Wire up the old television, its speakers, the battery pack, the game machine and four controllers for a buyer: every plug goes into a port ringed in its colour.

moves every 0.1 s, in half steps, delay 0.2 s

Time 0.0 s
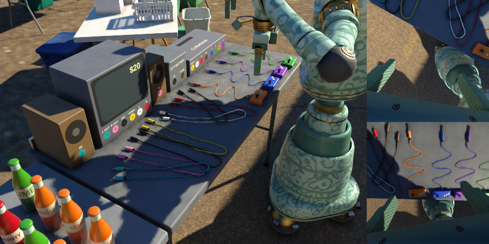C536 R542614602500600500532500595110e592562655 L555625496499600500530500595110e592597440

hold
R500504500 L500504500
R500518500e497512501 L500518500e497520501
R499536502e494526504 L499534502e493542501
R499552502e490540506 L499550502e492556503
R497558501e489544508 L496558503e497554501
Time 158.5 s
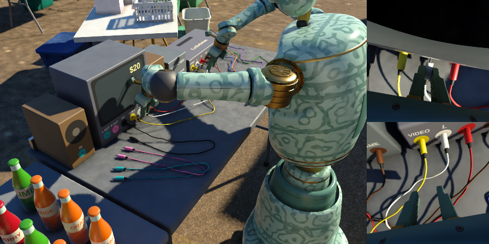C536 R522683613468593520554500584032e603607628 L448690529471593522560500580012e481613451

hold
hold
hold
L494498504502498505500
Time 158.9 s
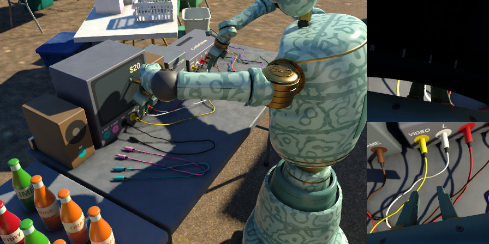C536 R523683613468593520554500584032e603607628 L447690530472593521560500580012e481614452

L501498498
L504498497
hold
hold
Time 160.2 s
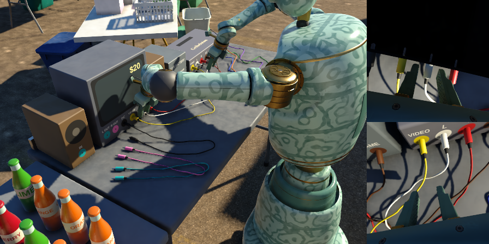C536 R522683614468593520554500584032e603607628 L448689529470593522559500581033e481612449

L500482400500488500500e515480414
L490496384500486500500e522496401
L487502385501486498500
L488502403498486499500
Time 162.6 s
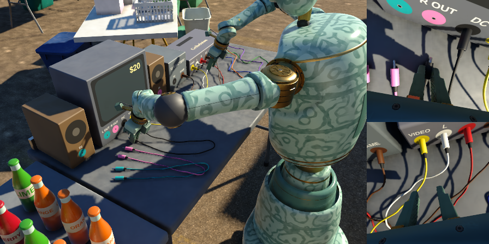C536 R522683613468593520554500584032e603607628 L441698496468593519553501585012e485617425

L505444507e504470493
L519428529
L536436558
L549462582
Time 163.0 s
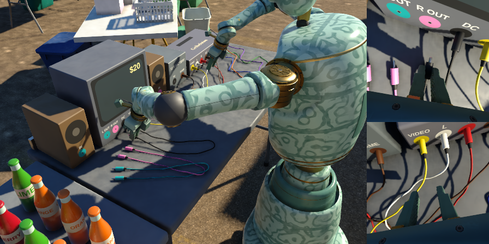C536 R522683613468593520554500584032e603607628 L442689499468593520553500585012e485612425

L554486594500502500500
L557498597
L559498598e487486590
L559498598e493484592
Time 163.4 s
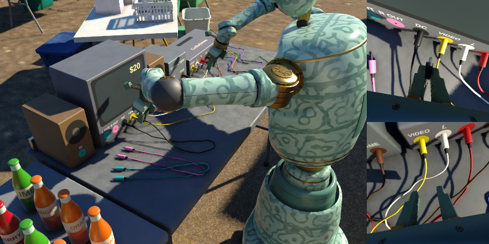C536 R522683614468593520554500584032e603607628 L451685514468593520553501585012e482609438

L559498598
L560500596499502497500
L559498598
L557496597
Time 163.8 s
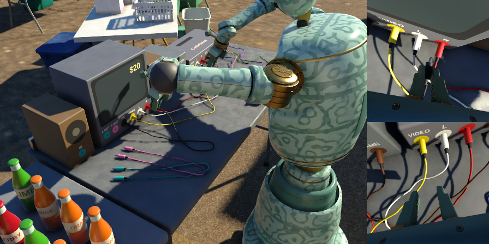C536 R522683614468593520554500584032e603607628 L465685537468593520553501585012e482607458

L557496597
L558498595
L560498596
L557498597
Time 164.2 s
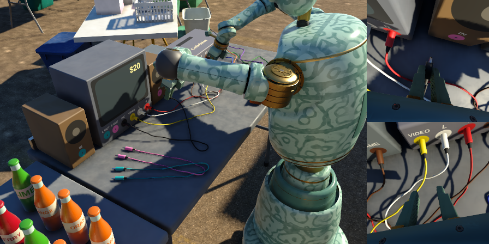C536 R522683614468593520554500584032e603607628 L475684555468593520554501584012e486607479

L554498598e550510594
L544506597500502500500
L528514594
L501526572
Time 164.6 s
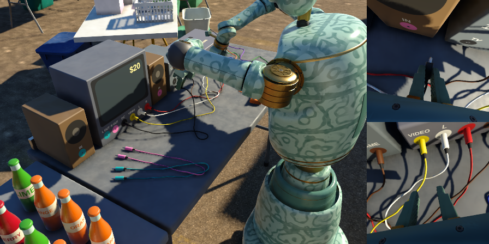C536 R522683614468593520554500584032e603607628 L488685578469593519554501584012e496610498

L478530545
L475520519
hold
hold
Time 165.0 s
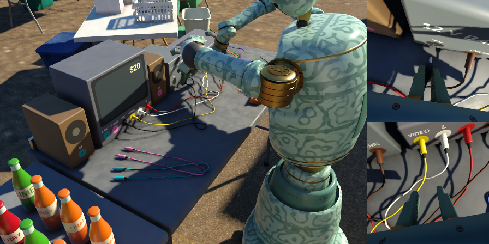C536 R522683614468593520554500584032e603607628 L487690589469593519554501584012e504619508

hold
hold
hold
L497500496
hold
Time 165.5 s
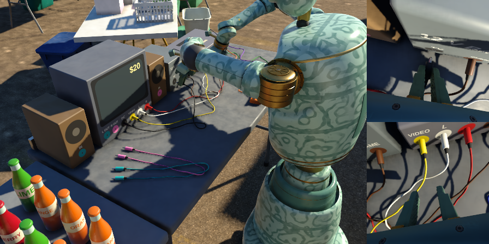C536 R522683614468593520554500584032e603607628 L486690589469593520555500584012e504619508

hold
hold
L497496505502500501500
L490494511
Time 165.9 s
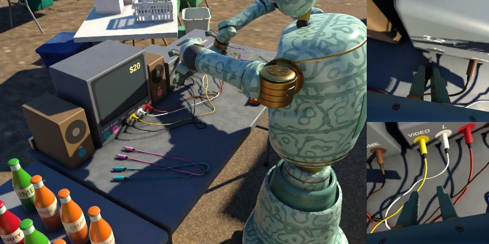C536 R522683614468593520554500584032e603607628 L486690589469593520555501584012e504619507

L483496516
L478498518
L476500517
L471500513
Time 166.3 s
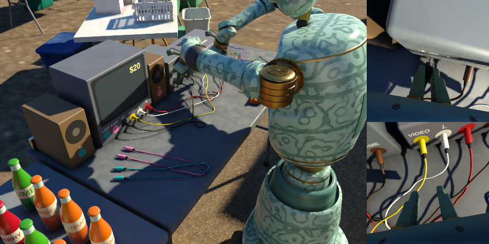C536 R522683613468593520554500584032e603607628 L483689592469593520555500584012e506621510

L477502511
L480500508503500504500
hold
hold
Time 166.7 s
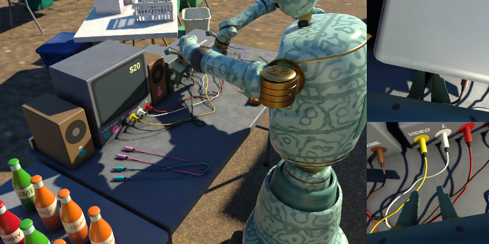C536 R523683613468593520554500584032e603607628 L482689592470593519555500583012e509623512

L492498503
L501498498
L504498497
hold
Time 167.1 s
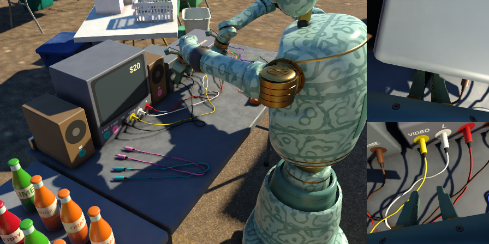C536 R522683614468593520554500584032e603607628 L482689592469593520555500584012e507622511

hold
hold
L504496497500500500521
hold
hold
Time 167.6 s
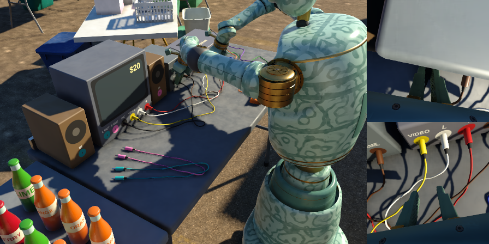C536 R522683614468593520554500584032e603607628 L482689592469593521555500584012e507622510

hold
L501496498
L510474485
L515452465e465446467
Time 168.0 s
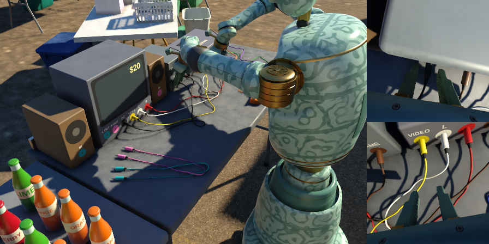C536 R522683614468593520554500584032e603607628 L483689592469593521555500584033e506622510

L499458433500496500500
L480478405500492500500
L464494391500490500500
L462498388498492499500
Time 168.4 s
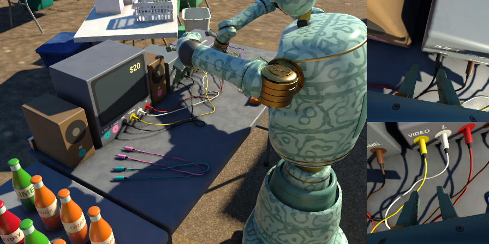C536 R522683614468593520554500584032e603607628 L482682580467592520553500585033e496611498

L462500388498492499500
L459500389498492499500e463476404
L459502389498490499500
L459500389500490500500
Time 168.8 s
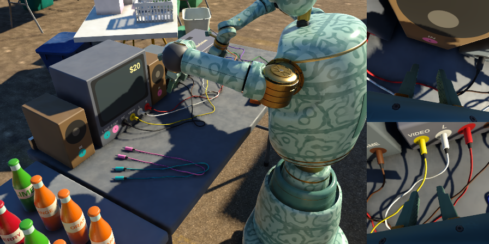C536 R522683614468593520554500584032e603607628 L474682557466592518548500588033e486606479

L460502387500492500500
L460502387498492499500
L461502389498490499500
L460500391500490500500
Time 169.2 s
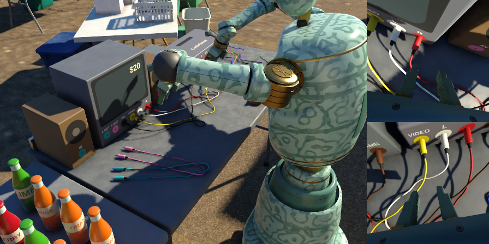C536 R522683614468593520554500584032e603607628 L464683532466593516542500591033e482605457

L459502389500492500500
L459502389500492500500e514506404
L461500389498492499500
L462500392497492501500
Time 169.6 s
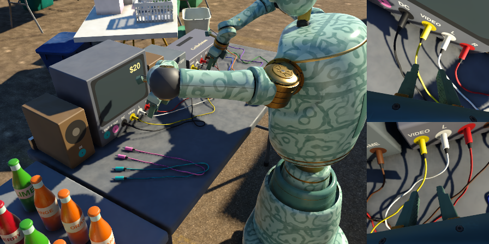C536 R522683613468593520554500584032e603607628 L456683512465593515537499593033e483606436

L460500391499490502500
L461500394499492502500
L468500411500494500500
L476500435500494500500
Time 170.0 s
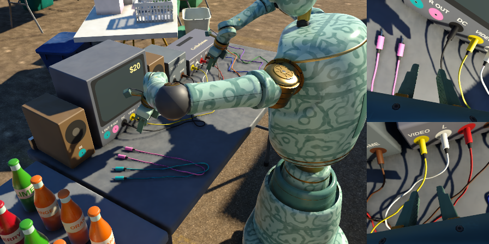C536 R522683614468593520554500584032e603607628 L448683490464592512532500595033e489609417

L488500465
hold
hold
hold
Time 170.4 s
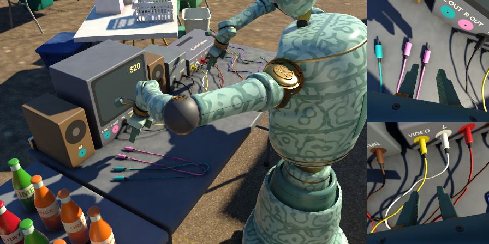C536 R522683614468593520554500584032e603607628 L444683481464593512529499596033e493611410

hold
hold
L502498501
hold
L502498501
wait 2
L491520500500500500496
L481542502498500499494
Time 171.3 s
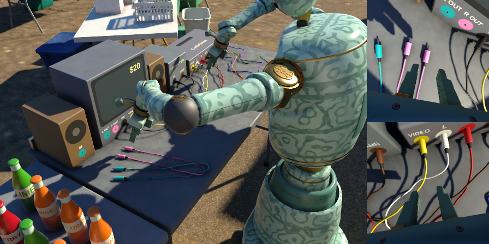C536 R522683614468593520554500584032e603607628 L445683481464593511529500596033e492611411

L474556503
L476554504
L482548500
L488538501
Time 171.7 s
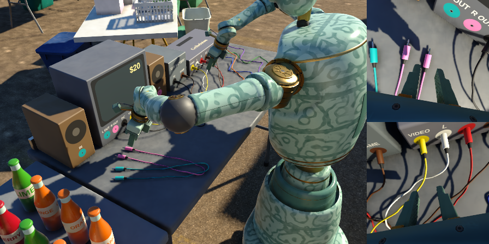C536 R522683614468593520554500584032e603607628 L441692482465593510529500596027e489614415

L493520501
hold
L500502500
L500502500502502501474
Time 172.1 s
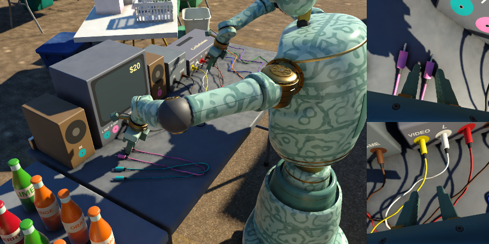C536 R522683613468593520554500584032e603607628 L439698482464593511529500596027e488616417

hold
hold
L499502502500500500500
L499498502
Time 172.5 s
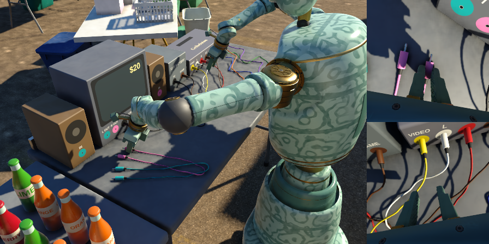C536 R522683613468593520554500584032e603607628 L439698482464593511530500595012e489616417

L501474503
L504446506
L515430528500502500500
L529434554500506500500e492468521
